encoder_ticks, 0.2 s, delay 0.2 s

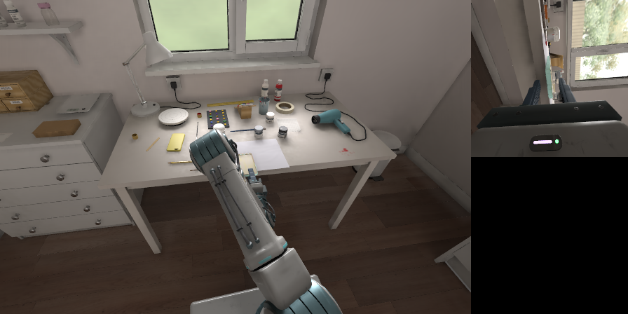R joints -21 67 -27 131 12 -99 117, 597 -50 755, 100 -6 -1, 1 0 100, 37. Torso joints 404. Base. Head -11 42. Camera 5 134 1421, 72 -14 -67, -20 -98 0
1813,2806,1746,3538,2179,918,3378,37,404,0,0,2048,1920,2530

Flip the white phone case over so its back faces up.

1813,2805,1746,3535,2178,922,3377,37,404,0,0,2048,1919,2530
